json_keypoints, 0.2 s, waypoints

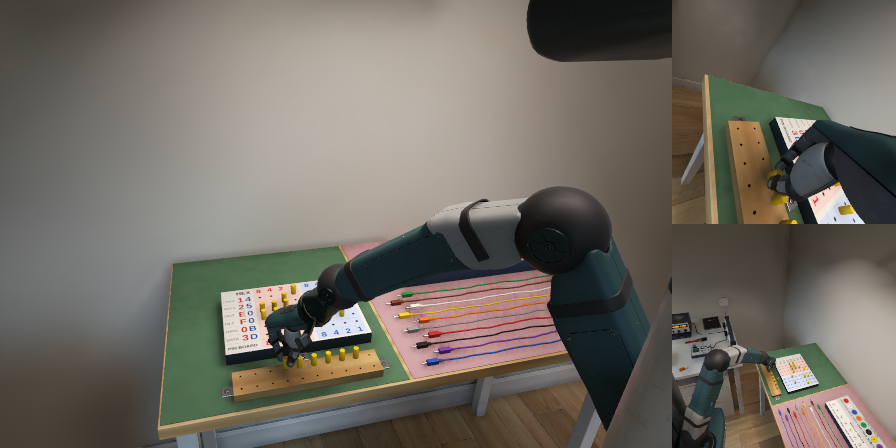R 419 465 50, 0 0 -100, 63 77 0, 1, tips 15 34 125, 16 58 126, 7 43 74. Camera -274 411 692, 89 -5 -45, -4 -100 3
{"arm": {"points": [418.6, 464.9, 169.9, 411.8, 456.8, 49.9, 425.3, 473.4, 49.9], "thumb": [15.4, 34.1, 124.7], "index": [16.0, 57.7, 126.1], "middle": [6.6, 43.4, 74.3]}}

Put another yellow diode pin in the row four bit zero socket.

{"arm": {"points": [418.9, 464.9, 187.4, 412.6, 457.2, 67.4, 425.2, 472.6, 67.4], "thumb": [16.5, 47.7, 119.6], "index": [18.2, 44.0, 120.3], "middle": [6.6, 43.4, 71.8]}}
